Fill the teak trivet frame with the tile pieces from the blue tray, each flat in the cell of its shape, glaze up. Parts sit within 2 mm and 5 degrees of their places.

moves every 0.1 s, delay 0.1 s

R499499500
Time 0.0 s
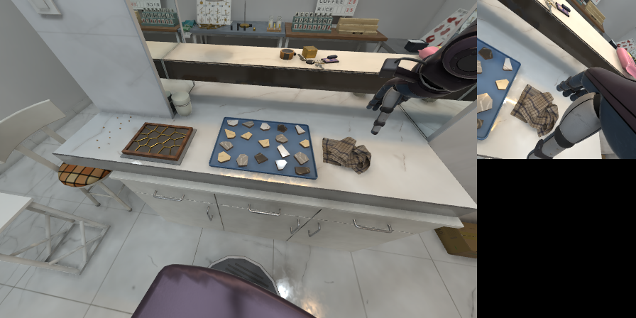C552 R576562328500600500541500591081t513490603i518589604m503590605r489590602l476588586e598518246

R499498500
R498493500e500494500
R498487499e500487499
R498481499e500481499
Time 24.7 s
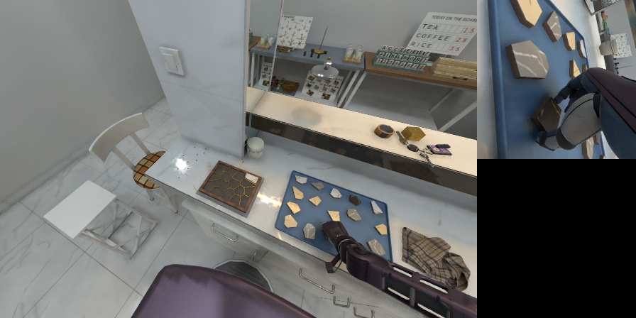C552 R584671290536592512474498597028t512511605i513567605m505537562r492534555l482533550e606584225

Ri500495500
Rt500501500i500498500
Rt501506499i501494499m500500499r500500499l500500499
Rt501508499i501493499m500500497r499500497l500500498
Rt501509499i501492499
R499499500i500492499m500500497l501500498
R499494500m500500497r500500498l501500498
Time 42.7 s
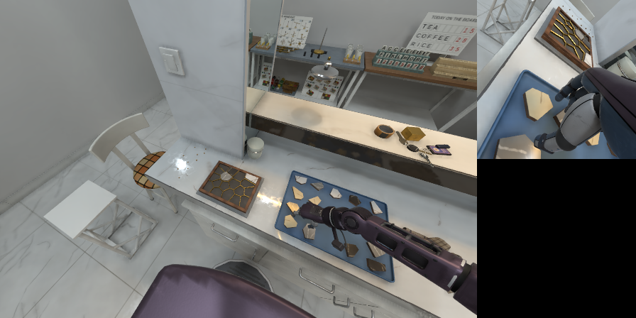C552 R557661299498600501420498560035t513507605i512572605m505537562r491534555l482532550e605584234

R514510489
R506505495
R501502498
hold
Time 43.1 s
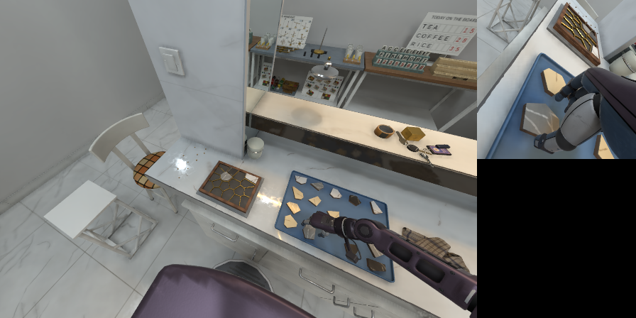C552 R567666292498600502419498559035t513507605i512572605m505537562r491534555l482532550e606585229

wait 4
R498499501
R497499502
hold
hold
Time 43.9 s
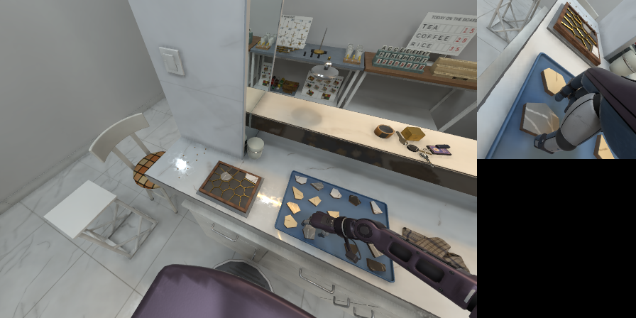C552 R566666292499600502419498559035t513507605i512572605m505537562r491534555l482532550e606585229

hold
R500505499
R500510499499500500500e498503504
R500511500
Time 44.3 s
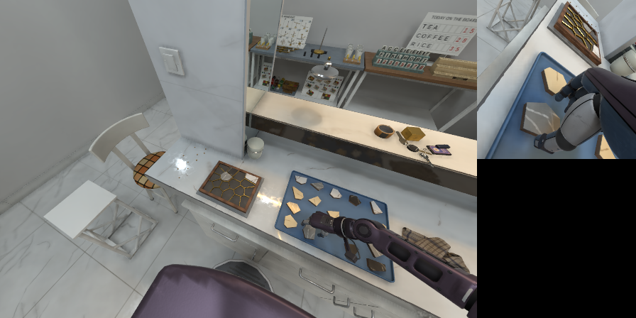C552 R566666292499600502419498559035t513507605i512572605m505537562r491534555l482532550e606585229

R500509501t500505500i500495500
R499507500
hold
R499501500t500504500i500495500
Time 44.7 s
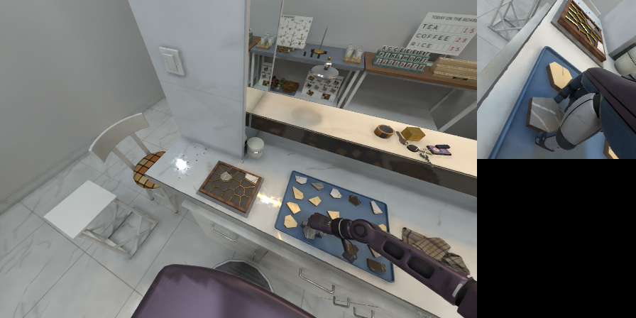C552 R567671292498600501419498559029t513510605i512568605m505537562r491534555l482532550e604587231

R499500500t500504500i500495500
Ri500495500
Rt500501500i500497500
Rt500506499i501493499m500500498r500500499l501501499
Rt500507499i501492499m500500497r500500497l501501498
Rt500508499i501491499
R499499500t501508499m500500497l500500498
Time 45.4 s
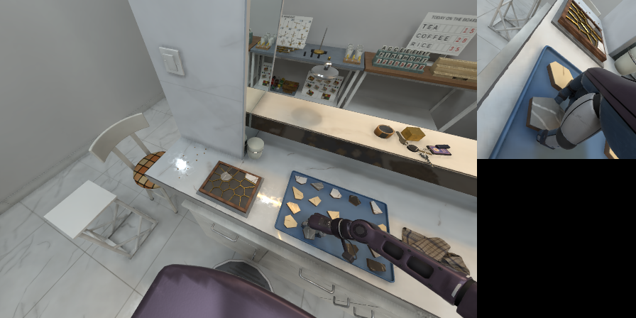C552 R567671292498600501419498559025t512513604i513565605m505537560r491534553l482533548e604588231

R498494500m500500497r500500498l500500498
R497488500r500500498
R491479503m500500497r500500498l500501498
R482473508500501500500
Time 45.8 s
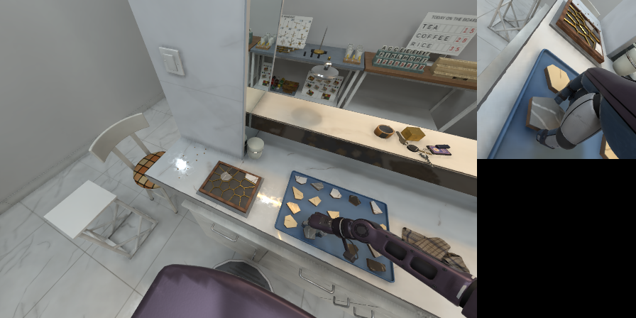C552 R566668292499600501419498559025t513513604i513565605m505537557r491534551l482533546e605586230

R471476513500503500500t500508499r500501498l500501498
R461483518500504500500
R451490522500504500500
R445495525500504500500
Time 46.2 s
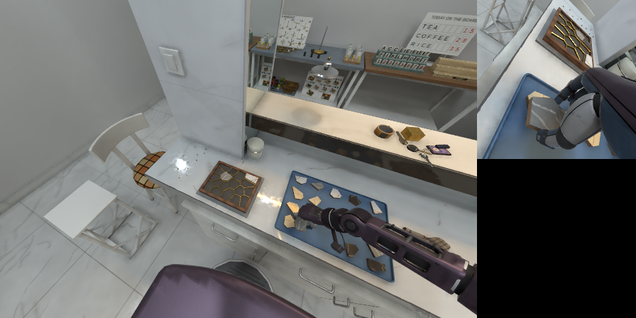C552 R554659299499600501421499562025t513513604i513565605m505537555r491535549l482535544e605584235

R442499526500505501500
R441499527500506501500
R441499527500506500500
R441499527501505500500
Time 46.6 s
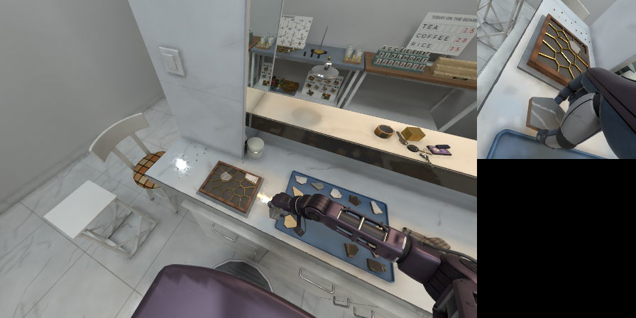C552 R533659308498600500425498566025t513513604i513565605m505537555r491535549l482535544e596594249

R441500527501505500500e458522534
R441500527501505500500e454518534
R441501526500505500500
R443503525500505500500
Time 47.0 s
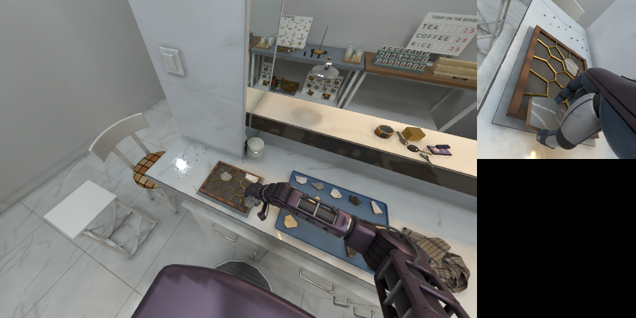C552 R509659319498600501430498572025t513513604i513565605m505537555r491535549l482535544e579603263

R450506522501504500500
R460508518501504499500
R473507512
R483506506
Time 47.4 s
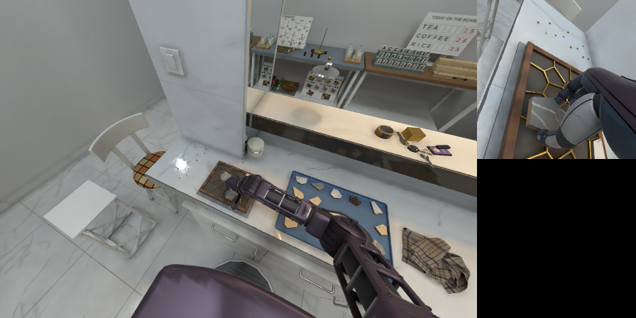C552 R488661329499600501435499576025t513513604i513565605m505537555r491535549l482535544e559608272

R492504502
hold
hold
R500499500
R500499500500501500500
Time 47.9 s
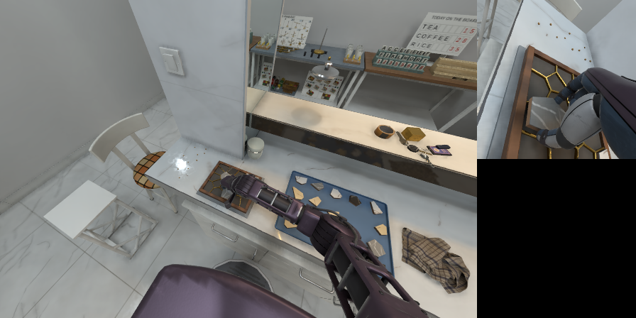C552 R485663331499600501435498576025t513513604i513565605m505537555r491535549l482535544e554608273

hold
hold
R500502500
R500505501
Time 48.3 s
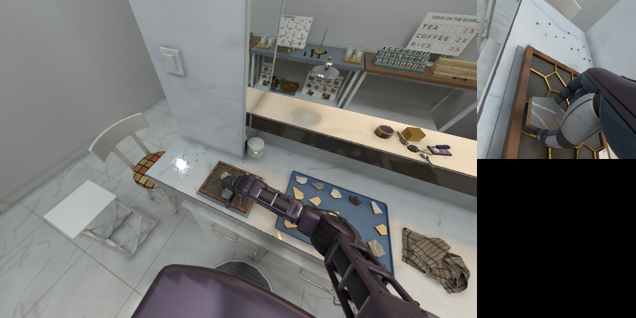C552 R485663331499600501436498577025t513513604i513565605m505537555r491535549l482535544e554609273

R500506501
R500505500
R499504499
R499504499t501506499i501494499r500501499
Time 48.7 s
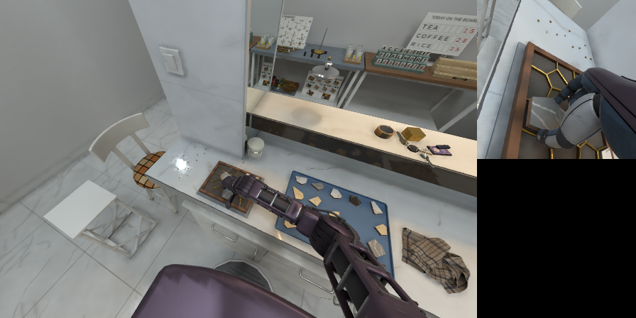C552 R485665331499600501436498577025t513513604i513565605m505537555r491535549l482535544e553609273

R499504500t500502500i500498500r500501500
Rt500499500i500501500r500499500
Rt500497500i500503500r500499500
R500500499t500495500i500505500
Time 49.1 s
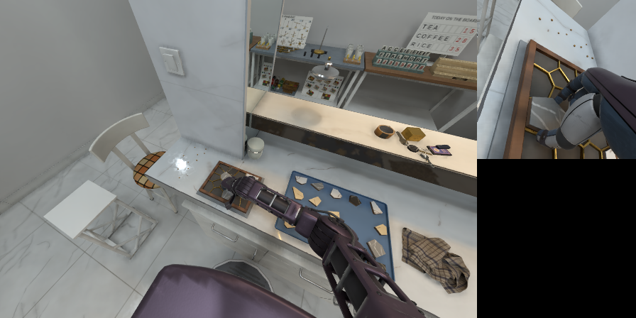C552 R485666331499600501436498577027t513512604i512565606m505537555r492535549l482535544e553609273

Rt500496500
R500499500t500498500m500500503r500500503l500500501
R499495500m500500505l500500503
R501490500i500501500m500500505
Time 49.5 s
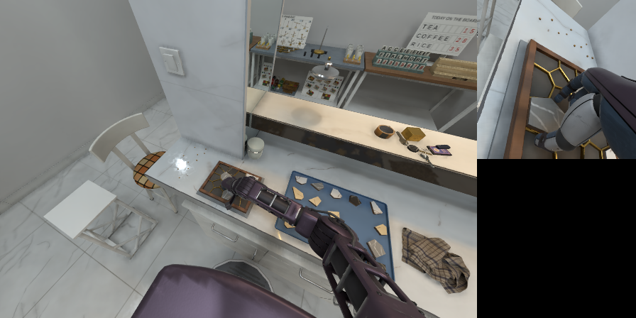C552 R485666331499600501436498577033t513508604i512570606m505537555r492534549l482535544e553609273

R508486502501502500500t500499500m500500504r500500502l500500503
R517485505501505499500m500500503l501498503
R529488509501508498500r500500502e520493500
R539491512502510497500l501499502
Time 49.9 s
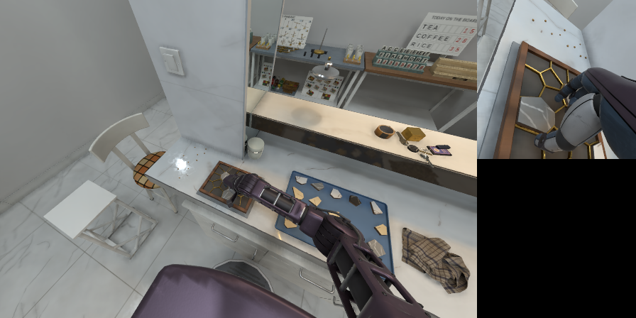C552 R489661332499600502438498579034t513508604i512571606m505536561r492534552l482534548e556608272

R550496514502512497500r500500502
R557498515502514496500l500500501
R561499514502515495500
R562500513502515495500r500500501
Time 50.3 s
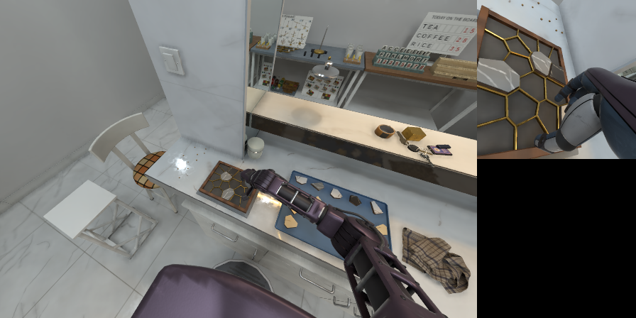C552 R508659338504600504452498588034t513507604i512571606m505537562r492534554l482533550e566606270

R561500510502515495500
R562500509502515495500e522493488
R562500507502515495500e520492489
R563500505501515495500e519492489
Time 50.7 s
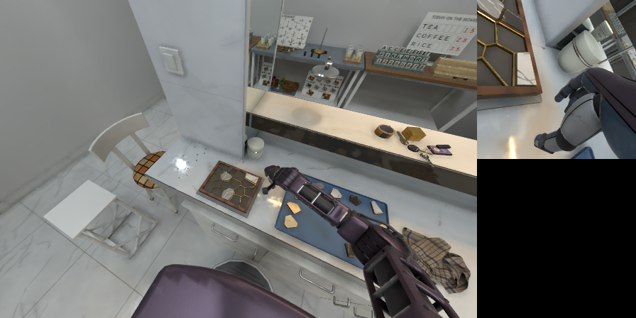C552 R531659342511599505470498595034t513507604i512571606m505537562r492534555l482533550e576603265

R562500502501516495500e517494489
R562500500501516494500
R562499498500515494500
R562500495500515494500
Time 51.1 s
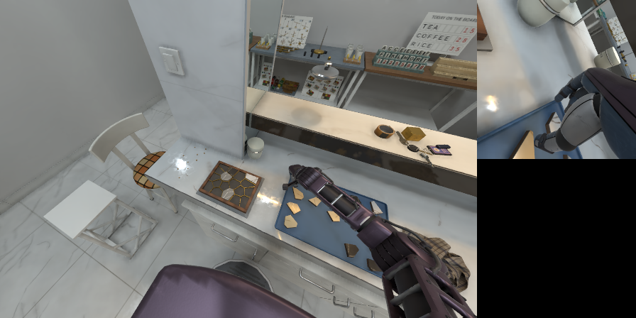C552 R561659344520598503494498600034t513507604i512571606m505537562r492534555l482533550e583601260

R561499492500515495500
R562500489500515495500
R562500485499515495500e514492489
R559500482499515494500e513492490
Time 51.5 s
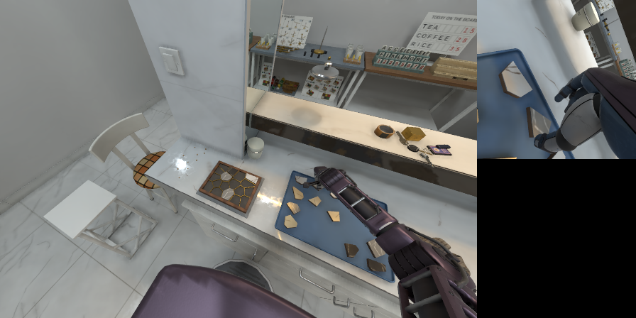C552 R588659341526596498515498599034t513507604i512571606m505537562r492534555l482533550e589599255

R558502479499515494500e510494490
R556506477499515495500e507497491
R548511477498513496500
R537514480498510496500
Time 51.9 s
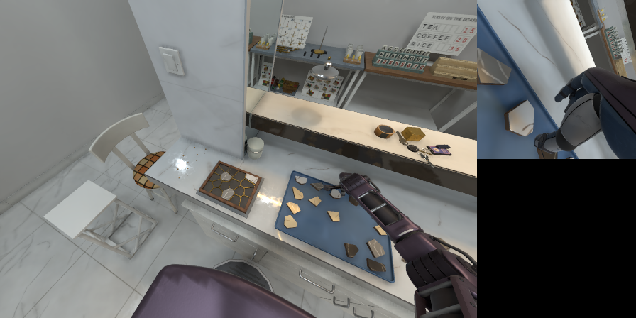C552 R613660332532594490536498593034t513507604i512571606m505537562r492534555l482533550e593596251

R525513486499507497500
R515510491500505498500
R506504495
hold
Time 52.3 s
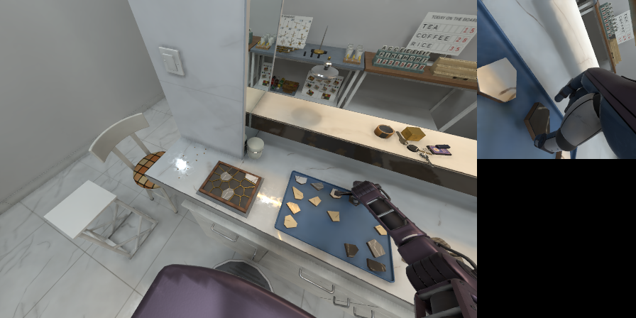C552 R625666326534593484547498588034t513507604i512571606m505537562r492534555l482533550e592597250

hold
hold
R499505500500501500500
R499510500499502500500
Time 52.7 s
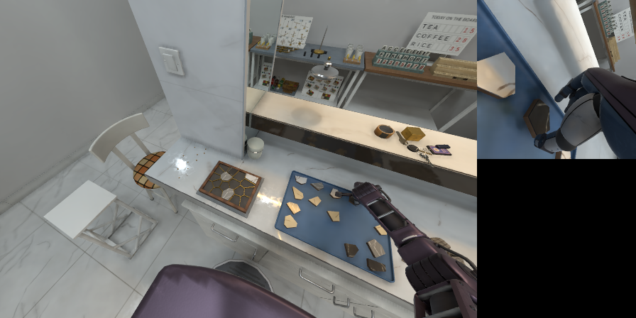C552 R625666325534593484547498588034t513507604i512571606m505537562r492534555l482533550e592598250

R499511500
R499509500500501499500t500505500i500496500
R499506500
R499503500t500505500i500496500
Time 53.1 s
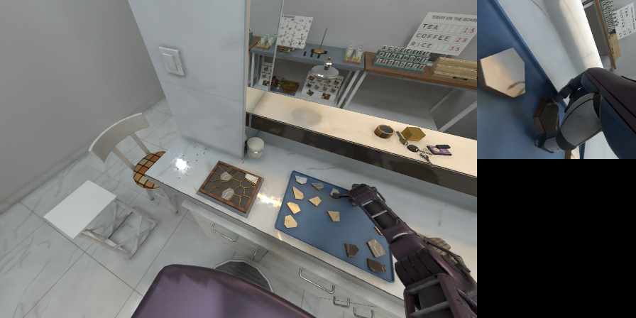C552 R625671325534593483549498587031t513509604i512569606m505537562r492534555l482533550e590599252

Rt500504500i500495500
Rt500504500i500495500
Ri500495500
Rt500504500
